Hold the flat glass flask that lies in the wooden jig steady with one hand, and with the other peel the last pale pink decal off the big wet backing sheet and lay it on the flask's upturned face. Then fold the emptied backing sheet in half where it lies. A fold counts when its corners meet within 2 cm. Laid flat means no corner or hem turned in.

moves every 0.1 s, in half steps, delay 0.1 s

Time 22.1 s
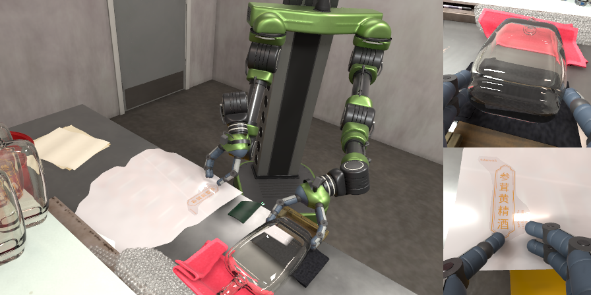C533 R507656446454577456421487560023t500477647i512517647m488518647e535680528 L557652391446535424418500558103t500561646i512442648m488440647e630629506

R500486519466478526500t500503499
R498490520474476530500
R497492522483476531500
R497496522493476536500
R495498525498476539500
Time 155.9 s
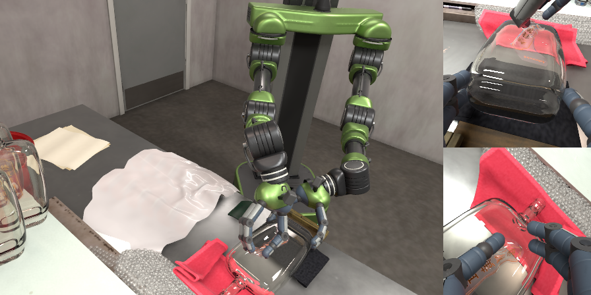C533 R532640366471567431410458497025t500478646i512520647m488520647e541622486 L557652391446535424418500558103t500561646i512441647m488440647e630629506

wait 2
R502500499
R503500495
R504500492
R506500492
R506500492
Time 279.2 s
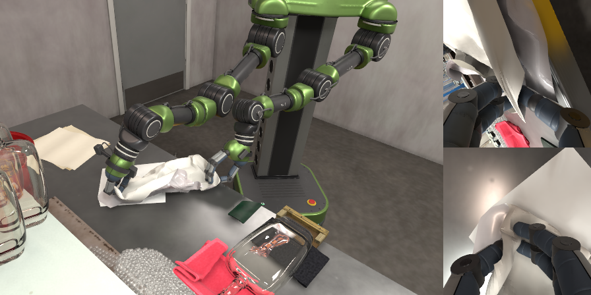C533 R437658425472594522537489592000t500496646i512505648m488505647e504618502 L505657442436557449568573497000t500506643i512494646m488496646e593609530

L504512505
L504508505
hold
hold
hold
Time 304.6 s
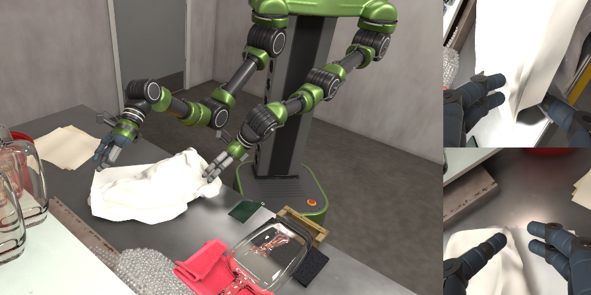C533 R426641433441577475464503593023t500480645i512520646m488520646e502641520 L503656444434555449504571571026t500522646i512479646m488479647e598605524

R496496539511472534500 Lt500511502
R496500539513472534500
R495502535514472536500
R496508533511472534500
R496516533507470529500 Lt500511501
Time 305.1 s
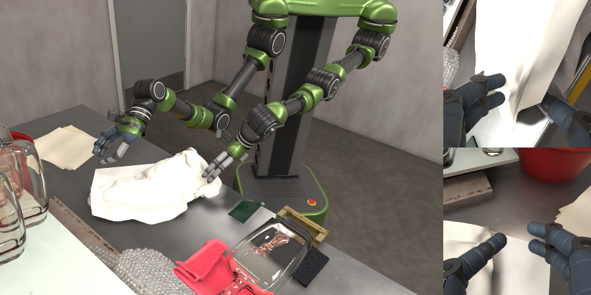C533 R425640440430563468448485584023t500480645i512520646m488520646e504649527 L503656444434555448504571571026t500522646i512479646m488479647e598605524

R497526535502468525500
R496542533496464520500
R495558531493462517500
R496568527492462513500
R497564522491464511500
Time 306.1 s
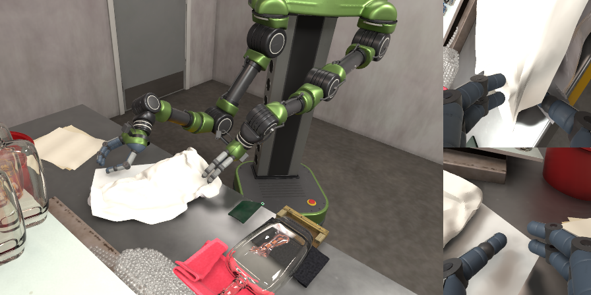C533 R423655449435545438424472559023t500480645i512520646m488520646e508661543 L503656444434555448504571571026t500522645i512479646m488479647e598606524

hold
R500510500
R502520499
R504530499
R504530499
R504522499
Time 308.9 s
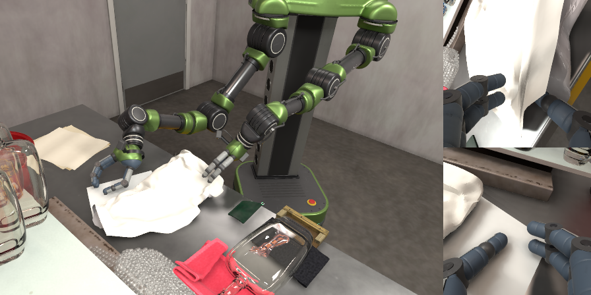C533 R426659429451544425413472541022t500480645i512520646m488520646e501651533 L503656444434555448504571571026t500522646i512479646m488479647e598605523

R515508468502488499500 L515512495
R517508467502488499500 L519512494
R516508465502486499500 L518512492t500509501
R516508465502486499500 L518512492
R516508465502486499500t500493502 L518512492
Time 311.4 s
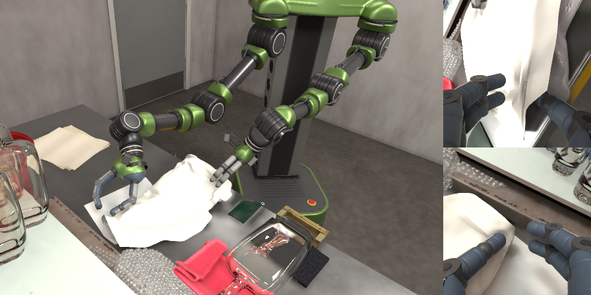C533 R439653402467545417408466518024t500479645i512520646m488520646e497633516 L509656440434555449504570571025t500522646i512479646m488479647e601609522

R499528492
R496528495
R498526494
R497520499
R500512500
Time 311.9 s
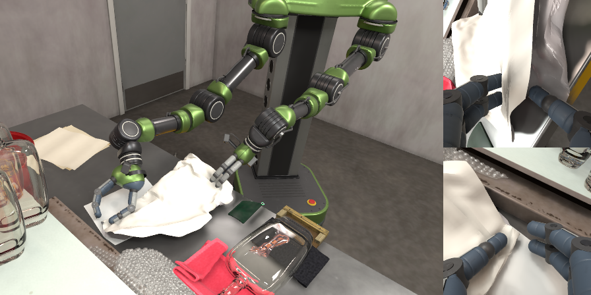C533 R438659400467545417408466518022t500480646i512520646m488520646e497631515 L509656439434555449504571571026t500522645i512479646m488479647e601609522

Rt500499500
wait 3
Rt500497501
hold
hold
Rt500497501 L506508504t500508502i500499500m500499500
L506498506t500518501i500491500m500490500
Rt500496501 L510486511t500520501i500490500
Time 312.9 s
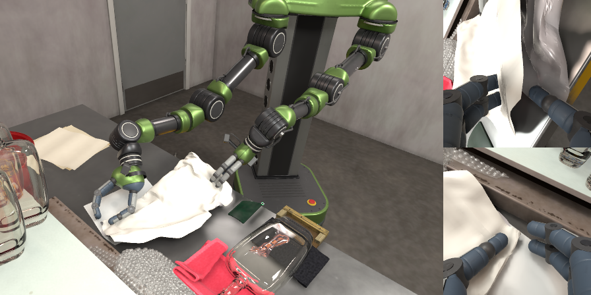C533 R438659400468545417408466518021t500481645i512520646m488520646e497630515 L509656439434555448504571571027t500522645i512478646m488479647e601609522

L512476517499500498500t500521500
L514472525497502499500t500517500m500496500
L519468534491506497500
L523466545482510495500
Rt500496502 L525468551475514494500t500495500
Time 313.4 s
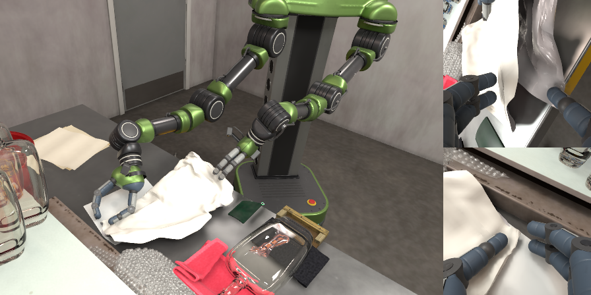C533 R438659400468545417408466518022t500481645i512520646m488520646e497630515 L511651443434555448506572569058t500544646i512469647m488469647e603618524

L521474552472514492500t500489500
Rt500495502 L511480541469516489500t500489500
L499486530466516486500t500492500
L490490522463518483500
L485492518460518481500
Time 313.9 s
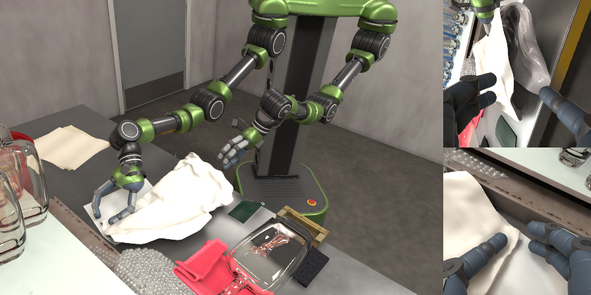C533 R438659400468545417408466518022t500480646i512520646m488520646e496630515 L514646451432548445518584551047t500533646i512469647m488469647e605633532

L482492516460518481500
L480494517460518481500
L480492515460518481500
L478494516460518481500
L478494516460518480500
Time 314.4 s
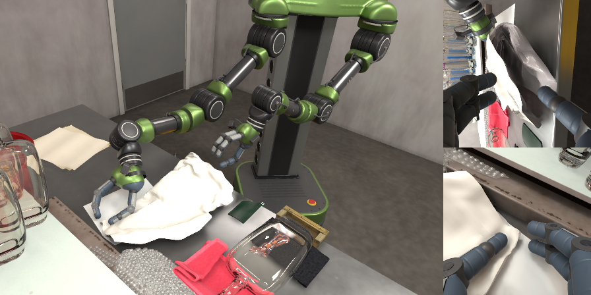C533 R438659400468545417408466518022t500480646i512520646m488520646e497630515 L510645454430541441534591523046t500532646i512469647m488469647e603636537

Rt500495501 L478494516460518480500
L478492516460518481500
L480492515460518481500
L480494515460518481500
L480494515460518481500
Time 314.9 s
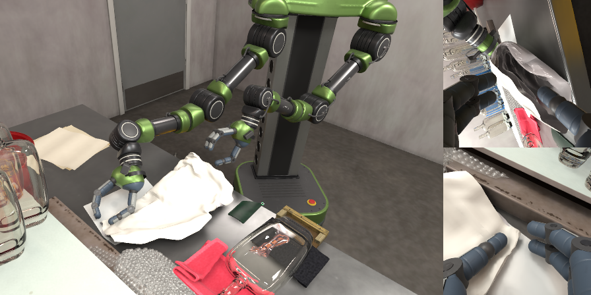C533 R438659400468545417408466518022t500480645i512520646m488520646e497630515 L505643457428534440548588493046t500532646i512469647m488469647e600639542

L480494515460518481500
L480492515460518481500
L480492515460516481500
Rt500494501 L480494515463516483500
L485496513472512486500
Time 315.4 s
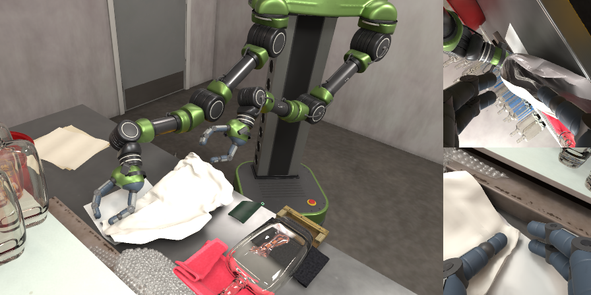C533 R438659400468545417408466518022t500480645i512520646m488520646e497630515 L501642460424528441556575464046t500532646i512469647m488469647e600641547

hold
Rt500495502 L499498503493502498500
hold
hold
hold
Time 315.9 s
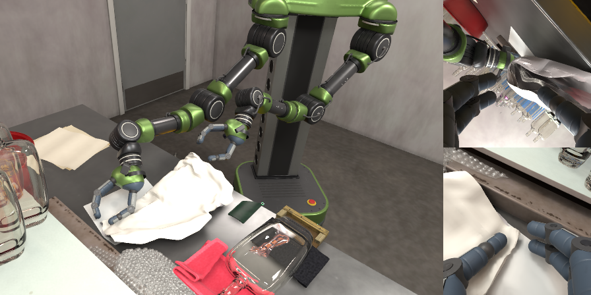C533 R438659400467544417408466518023t500480645i512520646m488520646e497630515 L499642461423526441557568455046t500532646i512469647m488469647e599643549

L492498494505498503500t500494500i500505500m500505500
L482496489509498508500
L474494483512496511500t500494500i500505500m500505500
L472496480514496510500t500495500i500505500m500505500
L472496480511496509500t500499500i500501500m500501500
L472498480508498506500t500495498i500503499m500503499
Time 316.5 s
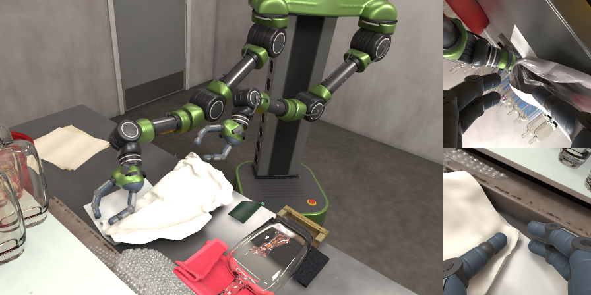C533 R438659400467544417408466518022t500480645i512520646m488520646e497630515 L496641459423525441555573459034t500525646i512474647m488475647e597638546

L472500480t500499500i500503500m500502500
L472502478503498501500t500495499i500503500m500503500
Rt500494502 L474504477t500492498i500505499m500506499
L474502479t500501500i500501500m500501500
L483502487
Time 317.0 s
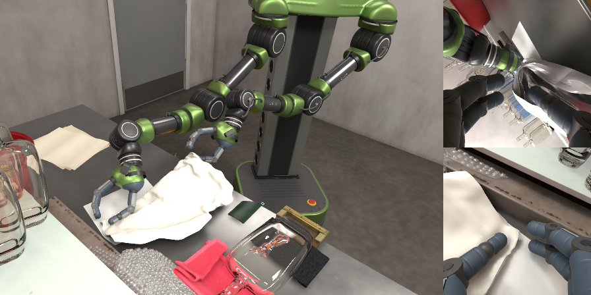C533 R438659400467545417408466518022t500480646i512520646m488520646e497630515 L490642454423525441553576463024t500520645i512478646m488479646e593629543

hold
hold
R503508501
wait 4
Rt500495501 L499500498
hold
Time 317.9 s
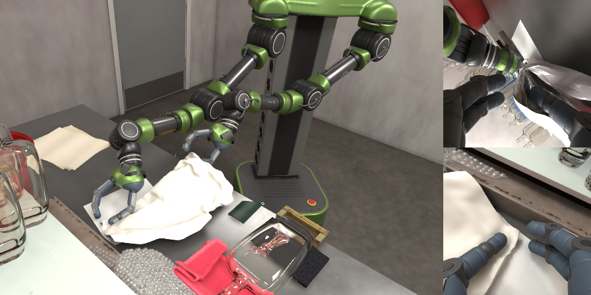C533 R438659400468545417408466518023t500480646i512520646m488520646e497630515 L488642452423525441554576463027t500523645i512479646m488479646e591625541

hold
hold
hold
L501500497t500496500i500504500m500504500
L501500496
L499498492t500496500m500504500
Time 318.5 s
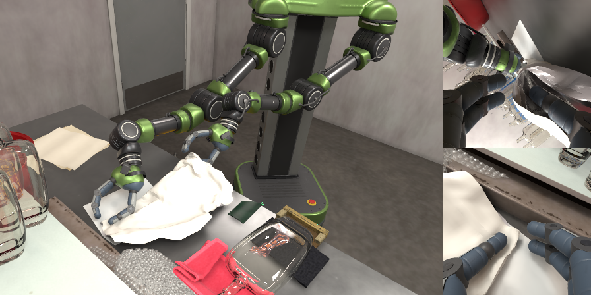C533 R438659400468545417408466518022t500480645i512520646m488520646e497630515 L487642451423525441554576463024t500521645i512480646m488480646e591624541

L500498494t500496500i500504500m500504500
L499498496t500496500i500504500m500504500
L499498498t500496500i500504500m500504500
Lt500496500i500504500m500504500
Lt500496500i500504500m500504500
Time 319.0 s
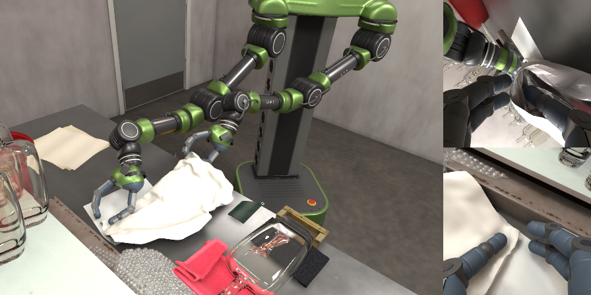C533 R438659400468545417408466518023t500480645i512520646m488520646e497630515 L487642450423525441554576463012t500515645i512486646m488486646e590622540

Lt500496500i500504500m500504500
Lt500496500i500504500m500504500
Lt500496500i500504500m500505500
Lt500496500i500504500m500505500
Lt500495500i500505500m500505500
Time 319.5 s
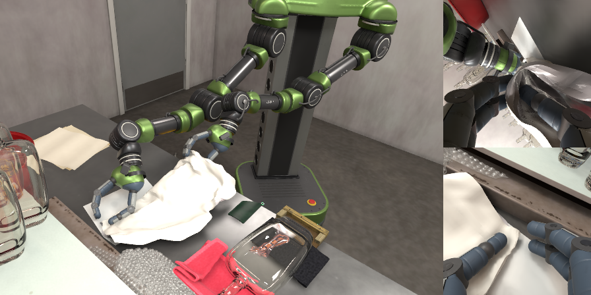C533 R438659400468545417408466518023t500480645i512520646m488520646e497630515 L487642450423525441554576463002t500510645i512491646m488491646e590622540

Lt500495500i500505500m500505500
Lt500495500i500505500m500505500
Lt500493499i500507499m500506499
Lt500497499i500503499m500503499
Lt500493497i500506498m500506498
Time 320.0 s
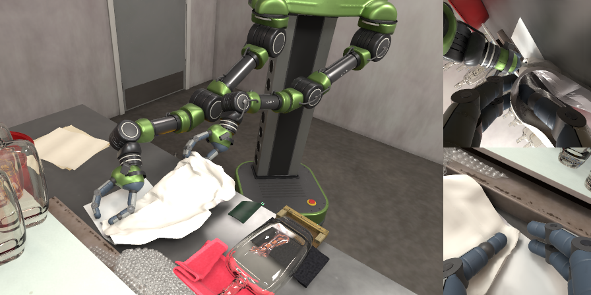C533 R438659400468545417408466518023t500480645i512520646m488520646e497630515 L487642450423525441554576463000t500508647i512493648m488494648e590622540

Lt500489495i500509496m500509496
L504502507500502500500t500482491i500514493m500514493
L507508515500504500500t500477488i500519491m500518491
L509512522t500478488i500518491
L509514527499506503500
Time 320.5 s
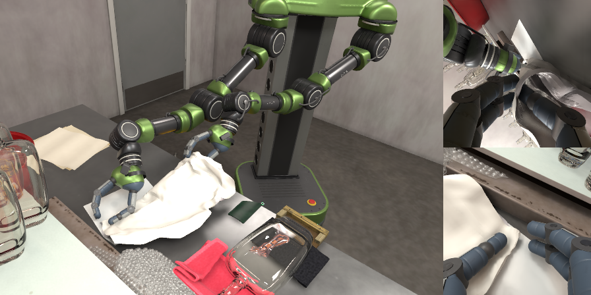C533 R438659400468545417408466518023t500480645i512520646m488520646e497630515 L487643451423526442553576463000t500506646i512494648m488495648e590623541

L509514529
L509514529499506503500
L511512528500506500500
L511514528500506500500
L511512528500506500500
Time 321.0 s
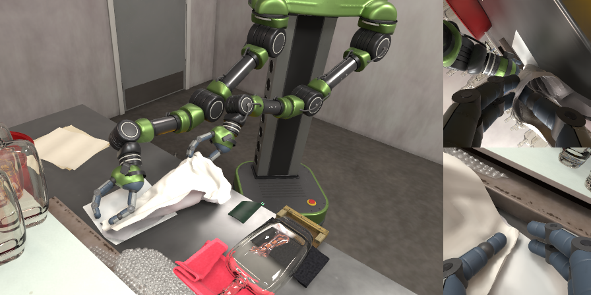C533 R438659400468545416407466518023t500479646i512520646m488520646e496630515 L489646456421525444551576461000t500506646i512495647m488496648e593631543

L512514530499506503500
L510514530
L510514530498506501500
L508510525
L507506516500504500500
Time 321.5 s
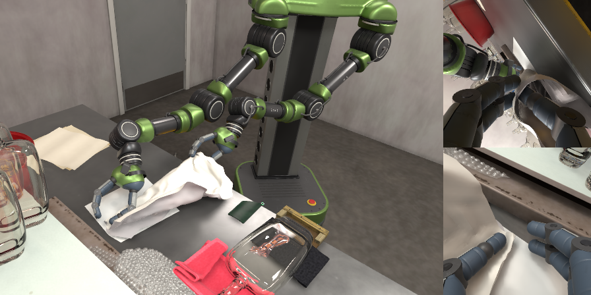C533 R438659400468545416407467518023t500479645i512520646m488520646e497630515 L490649461419524447549576458000t500506646i512495647m488496648e596638546

hold
hold
hold
Rt500497501
hold
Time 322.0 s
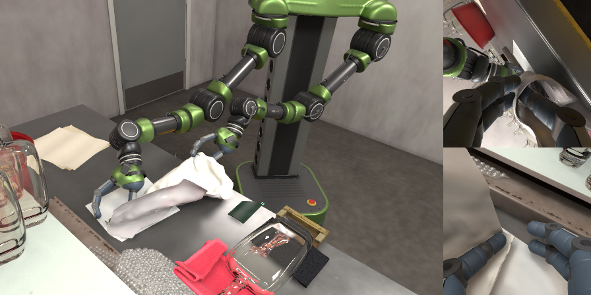C533 R438659400468545417407467518023t500479645i512520646m488520646e497630515 L491650462418524448549576458000t500506646i512495647m488496648e597639547

hold
Rt500497502
hold
hold
hold
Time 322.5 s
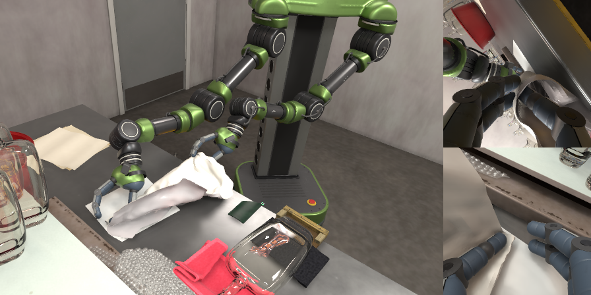C533 R438659400468545417407467517023t500479646i512520646m488520646e497630515 L491650462418524448549576458000t500506646i512495647m488496648e597639547

hold
Rt500497501
hold
hold
hold
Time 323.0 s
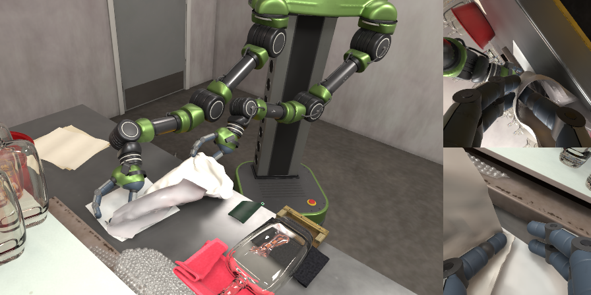C533 R438659400468545417407467517023t500480646i512520646m488520646e497630515 L491650462418524448549576458000t500506646i512495647m488496648e597639547

R500496500
R502484499
R504470501
R506460500
R508454504t500501499
R509456508t500502499
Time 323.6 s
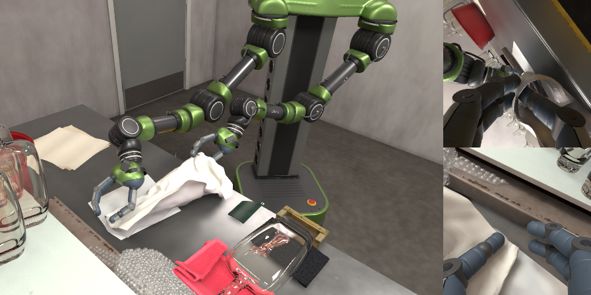C533 R439655400467545417408466518026t500477647i512520646m488520646e497630515 L491650462418524448549576458000t500506646i512495647m488496648e598640547

R511456513498504494500t500503499
R513458521499508485500
R516460535501514477500
R517460545500520468500
R519462553499522465500
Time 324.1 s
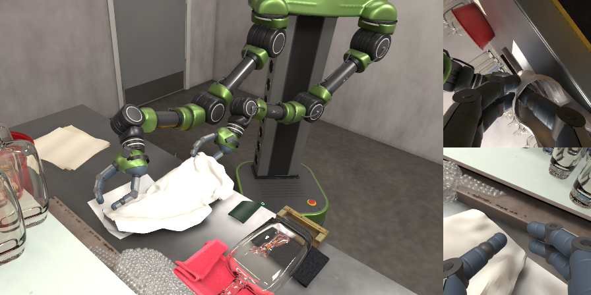C533 R441647403467548419406474522023t500480646i512520646m488520646e498633516 L491650462418524448549576458000t500506646i512495647m488496648e598640547

R520462555499524465500
R521464552499522465500
R520466548500520466500
R514476536501514477500
hold
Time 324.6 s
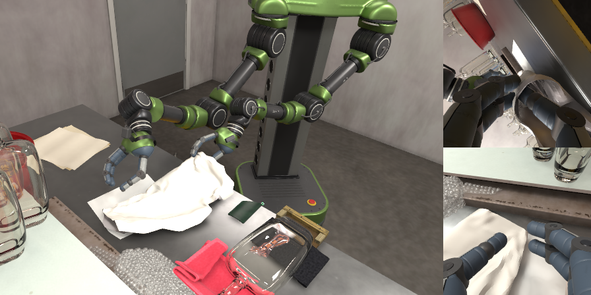C533 R444640413467556424407497537023t500480646i512520646m488520646e500641521 L491650462418524448549576458000t500506646i512495647m488496648e598640547

R503494510501502496500
hold
hold
R503498501
R507498508499498503500 L501500504
R523500524499490509500 L502508508
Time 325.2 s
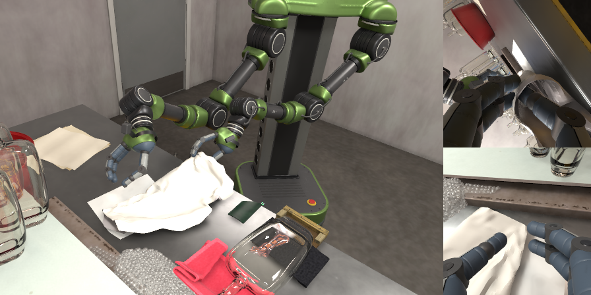C533 R445640415468557425408500539023t500480646i512520646m488520646e500642522 L491650462418524448549576458000t500506646i512495647m488496648e598640547

R540502546499480517500 L503516510500502500500
R554502562501472523500 L502522512500504500500
R562504572500468527500 L502524512
R567504575501466529500 L502526512500504500500
R569506576501466529500 L502524512500504500500
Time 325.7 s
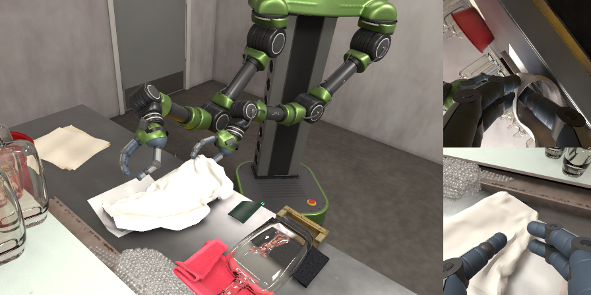C533 R453640425472553420404488525023t500480646i512520646m488520646e503649527 L491653464417524449548576457000t500506646i512495647m488496648e598641548

R569504576501466529500
R567504577501466529500
R567504577501466529500
R564504574501466529500
R560504567502468527500
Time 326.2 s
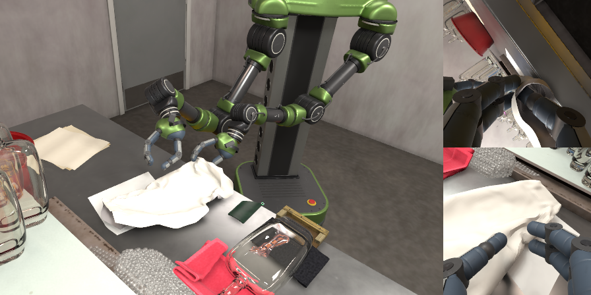C533 R467641440481549415405468503023t500480646i512520646m488520646e509658536 L491656465416524451548576456000t500506646i512495647m488496648e599643549

R550502555501474523500
R533502536
hold
R506498506501496502500
hold
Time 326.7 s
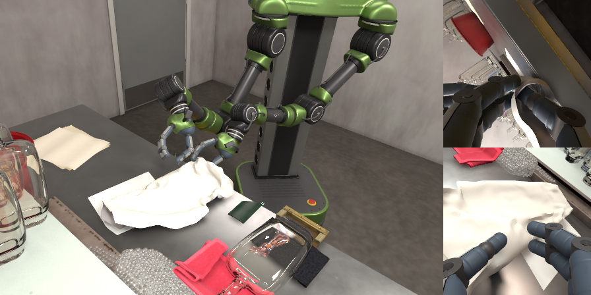C533 R474642448487547413410457490023t500480646i512520646m488520646e514663541 L491656465416524451548576456000t500506646i512495647m488496648e599643549

hold
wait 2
R495508497500502500500
R489520491500506500500
R482530485500508500500
R480534483500508500500
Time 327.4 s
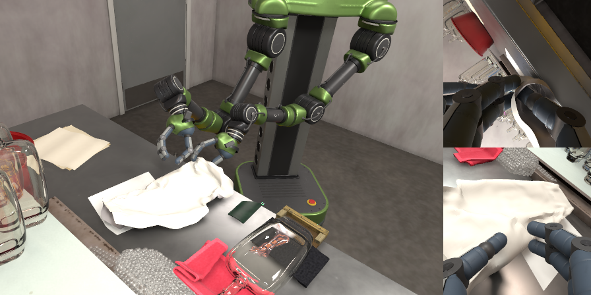C533 R474644447487548413410457490023t500480646i512520646m488520646e513663541 L491656465416524451548576456000t500506646i512495647m488496648e599643549

R483534487500506500500
R489534491
R495532497
R498532501
R499532503
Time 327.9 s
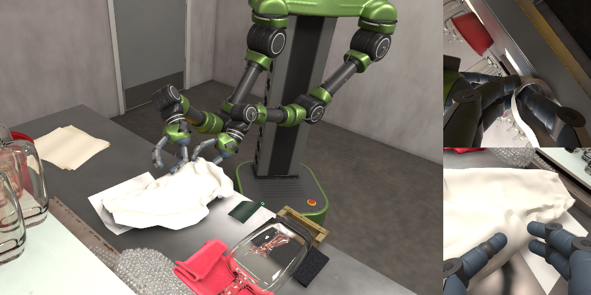C533 R470651444484548414410457493023t500480646i512520646m488520646e515664542 L491656465416524451548576456000t500506646i512495647m488496648e599643549

R496532501
R496532501
R496532501t500499500
R492526496500502500500
R487520487500504500500
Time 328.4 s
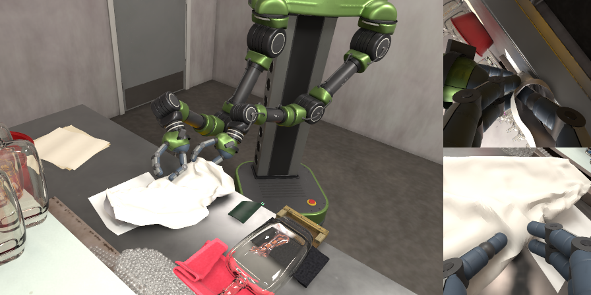C533 R470657444484548414410457493022t500480645i512520646m488520646e517666544 L491656465416524451548576457000t500506646i512495647m488496648e599643549

R480514477500506500500
R474510471501508502500
R470510468501508502500
R470510466501508502500t500502500i500497500m500498500
R469510464499510503500t500507499i500494499m500495499
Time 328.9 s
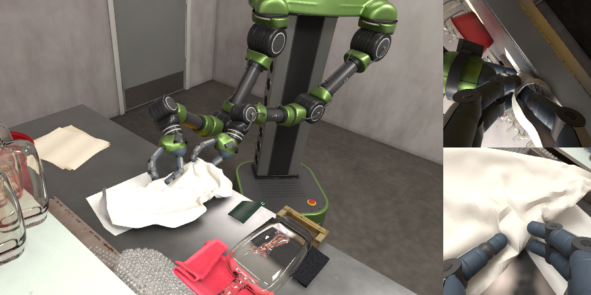C533 R467659441482548414409458495022t500480644i512520646m488520646e515664542 L490656464417524450548576457000t500506646i512496647m488496648e599642548

R468510460499510503500t500511497i500492498m500492498
R465508459499510504500i500493497
R462508455499512504500t500509498i500497498m500496498 Lt500477487m500516491
R460508454497512505500m500497499 Li500516491m500516491
R459508452497514505500 Lt500476486i500517491
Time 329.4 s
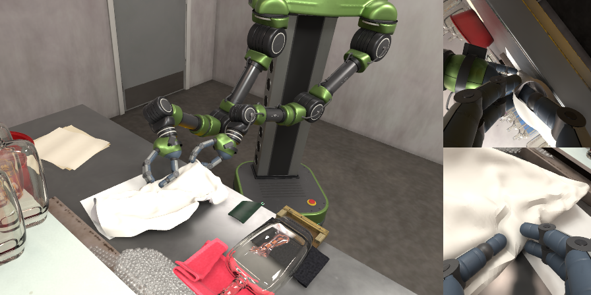C533 R463659437481549415409459497017t500479643i512511644m488515645e512661539 L490656463417523450547576456000t500508648i512496648m488497647e598640548

R463510457t500514498i500499500m500497499 Lt500475486
hold
R476510470t500516497i500498500 Lm500516491
Lt500473485i500519489
Li500518490m500516492
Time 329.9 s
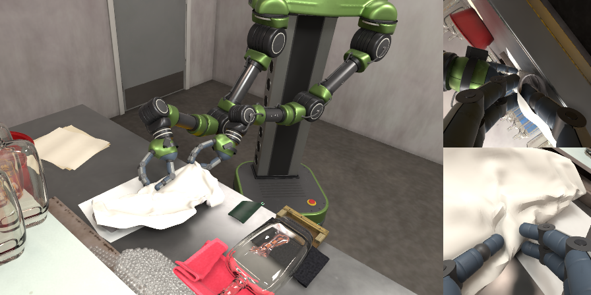C533 R459658434479550416409460499016t500478643i512511644m488512644e510659536 L489656462416523450547576456000t500510649i512496648m488499647e598640547

Rt500513498
hold
Lm500516491
Lt500472485
hold
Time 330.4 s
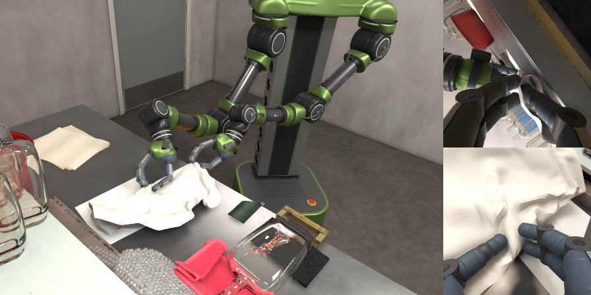C533 R459659433478550416409459500014t500480643i512510644m488513644e510659536 L490656463416523450547576456000t500511649i512496648m488499647e598641548

Rt500511498i500501500
Rt500510498m500498500
Rt500508499i500502501m500498500
hold
Rm500499500
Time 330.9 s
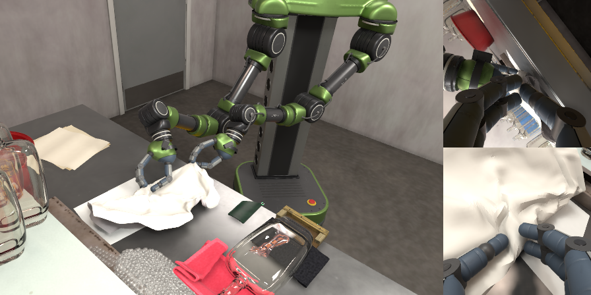C533 R459659432477549416409459500013t500482643i512511644m488514645e510659536 L490656463416523450547576456000t500510649i512497648m488499647e598641548

R496504495t500504500i500504501m500502500
R503500501497502505500t500498501i500509501m500506501
R506496506t500494502i500512502m500509502
R509488510t500493503m500509502
R509478510t500493502
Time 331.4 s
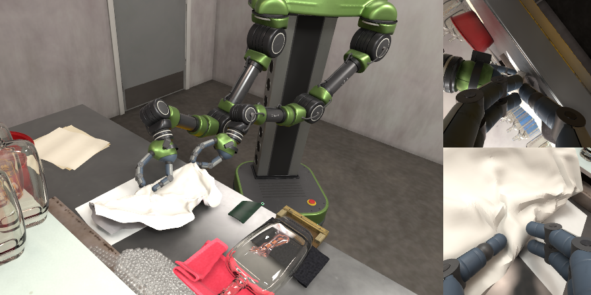C533 R459658433477549416409458501024t500479644i512520646m488520646e511659536 L490656464416524450548576456000t500509648i512498647m488499647e599642548

R511466509t500495502
R511456509498500501500m500501500
R511448509t500499500
R504438507498502501500t500502500
R499428504500504500500t500502499
